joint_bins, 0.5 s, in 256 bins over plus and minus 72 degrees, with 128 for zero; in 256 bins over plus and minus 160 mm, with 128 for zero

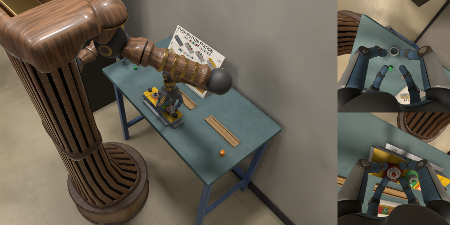R joints 57 76 -141 123 45 -59 23, 394 -246 79, 0 0 -100, 46 89 0, 53, tips 0 -36 179, 36 0 179, 0 36 179, -36 0 179. L joints 30 -6 -18 113 -2 -107 -121, 481 314 88, 0 0 -100, 32 95 0, 56, tips 0 38 178, 38 0 178, 0 -38 179, -38 0 179. Torso joints 638. Base. Camera -389 -1063 1458, 43 45 -78, 73 -68 1

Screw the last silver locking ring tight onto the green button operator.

128 128 128 128 128 128 129 57 128 131 128 124 128 129 128 124 128 132 128 128 128 128 128 128 128 128 128 73 128 128 128 128 128 128 128 128 128 128 128 128 128 128 128 128
